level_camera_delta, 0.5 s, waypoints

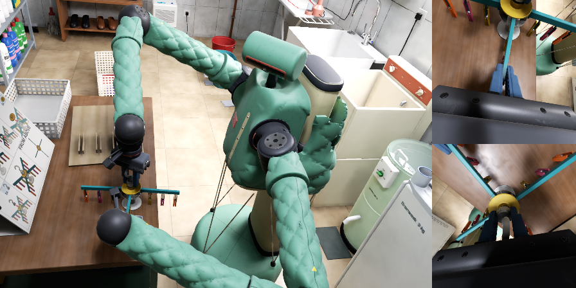R -169 821 796, 0 100 0, -93 0 36, 25. L -160 857 659, -4 75 65, 100 0 7, 7. Base. Camera 1770, 8 62 78, 99 -13 0

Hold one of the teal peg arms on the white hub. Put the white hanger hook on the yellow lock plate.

R500500500500620500475 L500500500500500500493 B500500500
